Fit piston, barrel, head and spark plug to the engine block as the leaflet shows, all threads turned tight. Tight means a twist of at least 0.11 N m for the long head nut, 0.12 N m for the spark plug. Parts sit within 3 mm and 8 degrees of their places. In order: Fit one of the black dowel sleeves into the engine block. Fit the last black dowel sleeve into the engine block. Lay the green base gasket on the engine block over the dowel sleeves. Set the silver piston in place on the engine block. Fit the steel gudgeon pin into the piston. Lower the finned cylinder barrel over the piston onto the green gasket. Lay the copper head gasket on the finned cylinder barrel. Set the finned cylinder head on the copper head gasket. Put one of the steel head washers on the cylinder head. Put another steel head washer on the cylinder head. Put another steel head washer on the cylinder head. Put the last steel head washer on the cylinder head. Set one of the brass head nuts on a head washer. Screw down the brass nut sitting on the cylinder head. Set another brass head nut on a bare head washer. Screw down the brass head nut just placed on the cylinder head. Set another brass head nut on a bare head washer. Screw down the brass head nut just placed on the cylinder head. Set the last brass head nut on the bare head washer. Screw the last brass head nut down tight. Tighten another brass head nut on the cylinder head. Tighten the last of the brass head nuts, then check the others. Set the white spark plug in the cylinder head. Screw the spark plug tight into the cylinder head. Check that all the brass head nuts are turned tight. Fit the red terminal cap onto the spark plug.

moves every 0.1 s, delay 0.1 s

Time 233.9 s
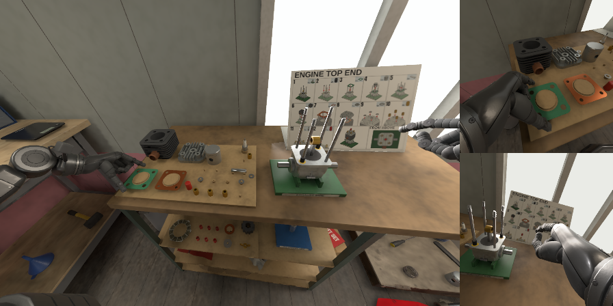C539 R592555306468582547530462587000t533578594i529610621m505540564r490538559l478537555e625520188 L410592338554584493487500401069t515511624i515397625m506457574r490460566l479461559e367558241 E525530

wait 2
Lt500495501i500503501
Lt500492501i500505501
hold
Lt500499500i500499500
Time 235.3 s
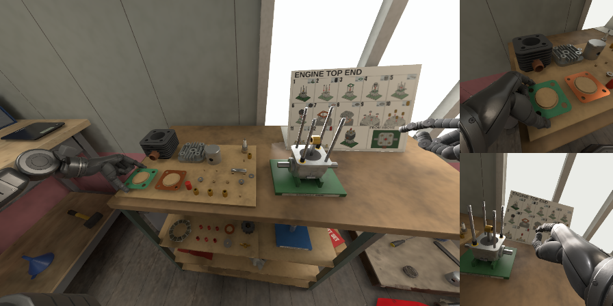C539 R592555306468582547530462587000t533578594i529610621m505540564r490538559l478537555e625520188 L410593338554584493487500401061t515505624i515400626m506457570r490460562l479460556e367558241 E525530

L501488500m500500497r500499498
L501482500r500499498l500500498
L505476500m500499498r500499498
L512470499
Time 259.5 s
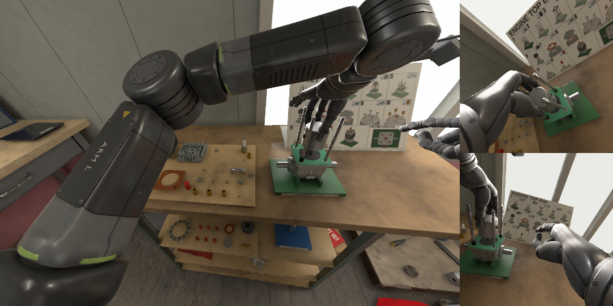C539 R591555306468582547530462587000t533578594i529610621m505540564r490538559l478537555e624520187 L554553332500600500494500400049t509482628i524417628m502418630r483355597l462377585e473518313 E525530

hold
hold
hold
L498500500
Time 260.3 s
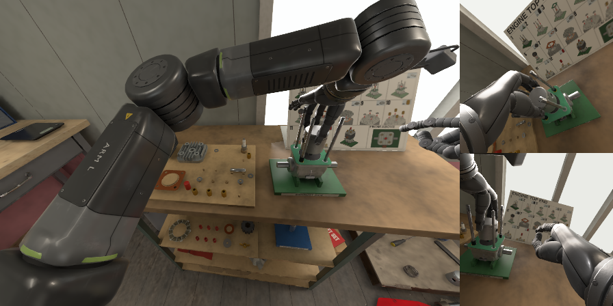C539 R591555306468582547530462587000t533578594i529610621m505540564r490538559l478537555e624520187 L554554332500600500494500400049t509482628i524417628m503418630r483355597l462377585e473518313 E525530

Lt513513500i500494500m500492500
Lt516512499i501492499m500491500
L499499499t516510499i500491499m500490500
L499500499t503506499i499496499m500496498
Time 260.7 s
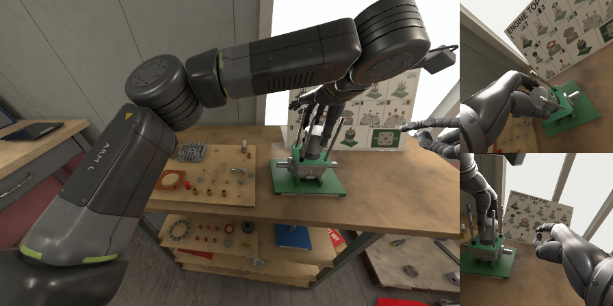C539 R591555306468582547530462587000t533578594i529610621m505540564r490538559l478537555e624520187 L553554333500600500494500400067t522493627i524411628m503411630r483355597l462377585e473518313 E525530

Lt495502500i498497499m501497498
Lt492503500i498496499m501497498
Lt493508498i498497499m501499498
Lt496509498
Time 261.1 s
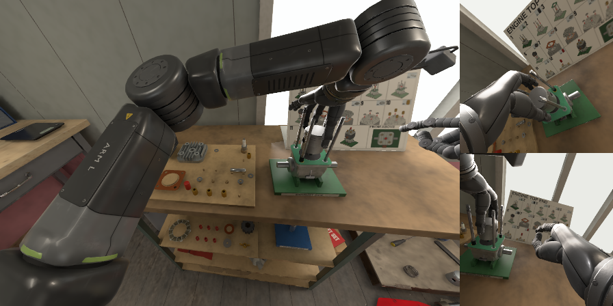C539 R591555306468582547530462587000t533578594i529610621m505540564r490538559l478537555e624520187 L554554332500600500494500400075t519496627i522405627m503407628r483355597l462377585e473518313 E525530

Lt497509497m500502499
Lt499506498m500502499
hold
Lt500501500
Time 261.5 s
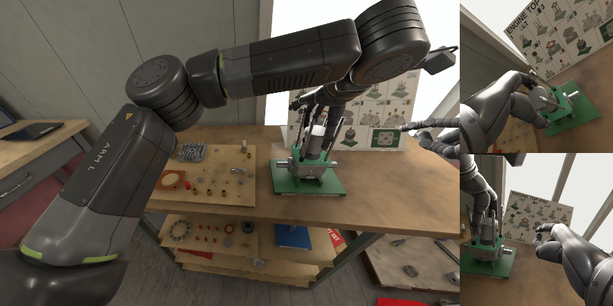C539 R591555306468582547530462587000t533578594i529610621m505540564r490538559l478537555e624520187 L554554332500600500494500400084t515506624i521405626m504409626r483355597l462377585e473518313 E525530

Lt500499501
L499492500t500501500i500503499e500495497
L499481500e502488493
L499468499t500501500i500503500
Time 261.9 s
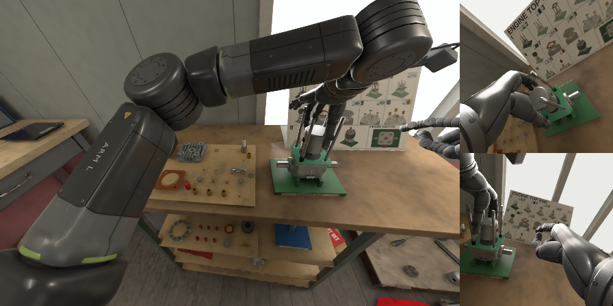C539 R591555306468582547530462587000t533578594i529610621m505540564r490538559l478537555e624520187 L554553332500600500494500400084t515507624i521407626m504409626r483355597l462377585e473517313 E525530

L498461498
L498461499i500501500
L498467500
L499477500
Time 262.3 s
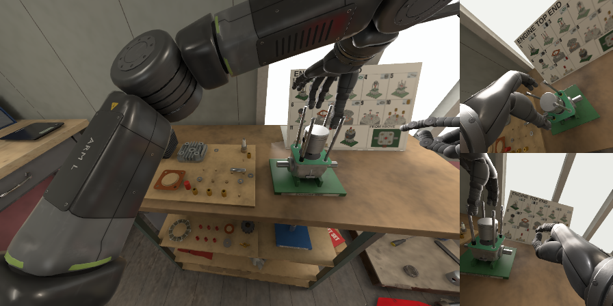C539 R591554306468582547530462587000t533578594i529610621m505540564r490538559l478537555e624520187 L553538332500600500494500400084t515508624i521409626m504409626r483355597l462377585e474511309 E525530

hold
hold
L498499499
hold
Lt500497500i494493500m501523491r501523517l504519515
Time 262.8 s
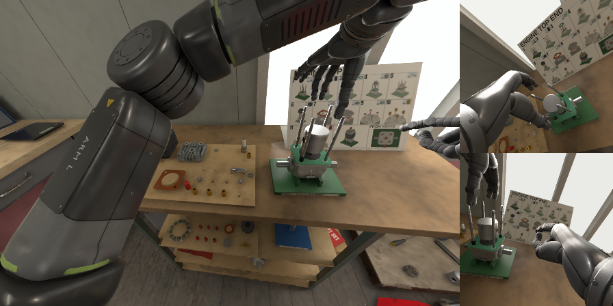C539 R591554306468582547530462587000t533578594i529610621m505540564r490538559l478537555e624520187 L554534332500600500494500400084t515508624i521409625m504409626r483355597l462377585e476509307 E525530

Lt500502499i494490500m502547458r504574519l512562515
Lt500505498i496491499m502540451r507598484l517580483
Lt500505499i499495499r506572449l512558459
Li500496499l505520463
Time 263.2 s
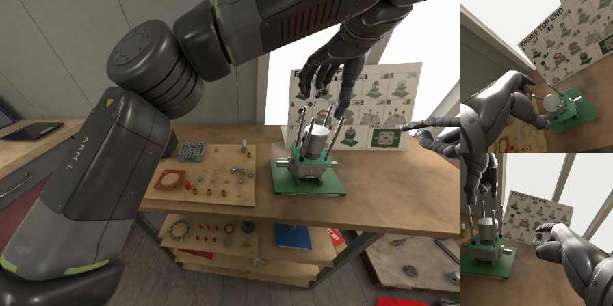C539 R591554306468582547530462587000t533578594i529610621m505540564r490538559l478537555e624520187 L554534332500600500494500400068t515509624i516398625m505454588r486432614l474441598e476509307 E525530

hold
Lt500501500r500500498l500499497
Lr500500499l500500498
hold
L496499500500500499500t500497501i500503501
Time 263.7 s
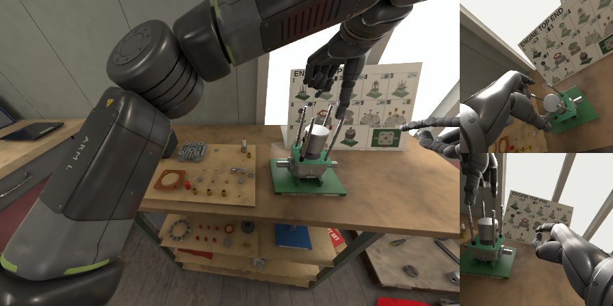C539 R591554306468582547530462587000t533578594i529610621m505540564r490538559l478537555e624520187 L554534332500600500494500400071t515512623i516396624m506456575r490459566l479461560e476509307 E525530

L486499502500500498500t500491501i500508501
L473500504500500496500t500489501i500512501
L459503506499501493500t500488501i499511500e451505517
L450508507499501490500t500488500i500510499
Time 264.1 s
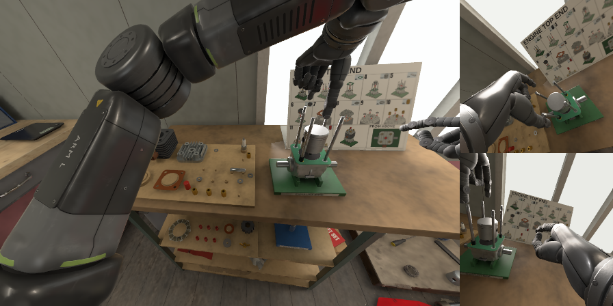C539 R591554306468582547530462587000t533578594i529610621m505540564r490538559l478537555e624520187 L545535334505600500494501400053t515501624i515409626m506456575r490459566l479461560e464510311 E525530

L449519508499501489500t500488500i500510500
L455531506498502489500t500489500i500511500
L461540506498502489500t500489500i500512500
L463543505498502488500t500490500i500512500
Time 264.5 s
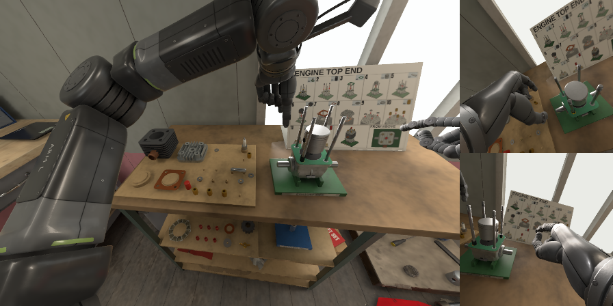C539 R591554305468582547530462587000t533578594i529610621m505540564r490538559l478537555e625520187 L529544336519598499492500400035t515488625i515421626m506456575r490459566l479461560e445517317 E525530

L463544505499502488500t500491500i500511500e441537501
L463544505499502488500t500491500i500505500e442536493
L464545505499501488500t500498499i500505499m500500499
L465543505498501488500t501484496i502518495m500500497r500500498l500500498
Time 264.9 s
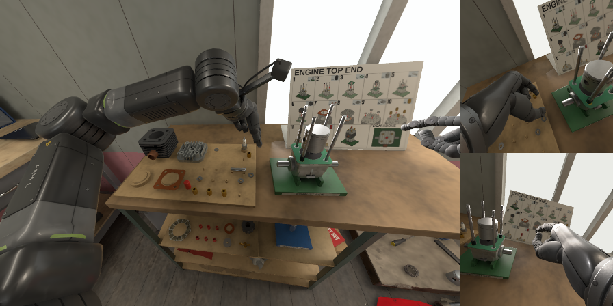C539 R591554305468582547530462587000t533578594i529610621m505540564r490538559l478537555e625520187 L516562338535594497490500401017t515477625i516432626m506456575r490459566l479461560e421532317 E525530

L465543505498501488500t500497500i500501500m501500500r500501500l501500500
L467540505499502489500t501491498i501507498m501500500r500500499l501500500
L473532503499501491500t502480493i503516493m500500498r500500498l500499498
L481523502499501494500t500503501i499494501m499500501r500500501l500500501
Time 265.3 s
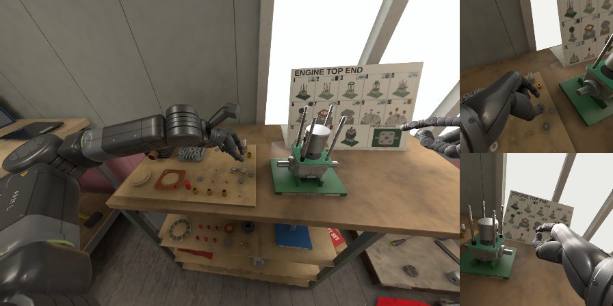C539 R591554305468582547530462587000t533578594i529610621m505540564r490538559l478537555e625520187 L502580341550586494488500401000t516463621i518447622m507456573r490460565l479461558e397549306 E525530

L491512500
L497504500
Lt499505501
hold
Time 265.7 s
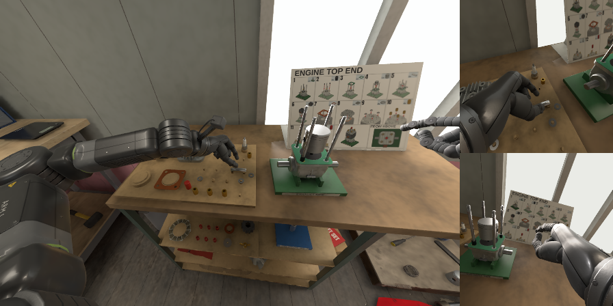C539 R591554306468582547530462587000t533578594i529610621m505540564r490538559l478537555e625520187 L500583341552585493487500401012t515472624i516434625m506456575r490460566l479461560e393551303 E525530

hold
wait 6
L501499499
hold
hold
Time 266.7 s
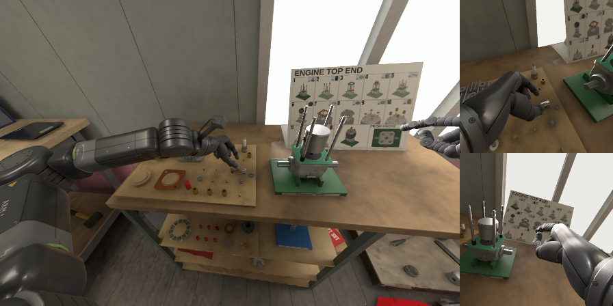C539 R591554306468582547530462587000t533578594i529610621m505540564r490538559l478537555e625520187 L500583341552585493487500401012t515473624i516434625m506456575r490460566l479461560e394551304 E525530

hold
L500507499
L500515499
L500519499
L500516499
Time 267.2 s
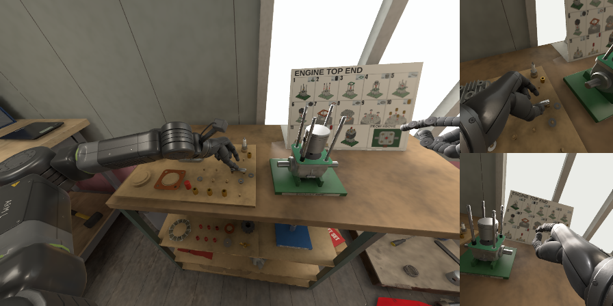C539 R591554306468582547530462587000t533578594i529610621m505540564r490538559l478537555e625520187 L500587341552585493487500401012t515473624i516434625m506456575r490460566l479461560e394552304 E525530

L499514499
L499513498
hold
L500502499
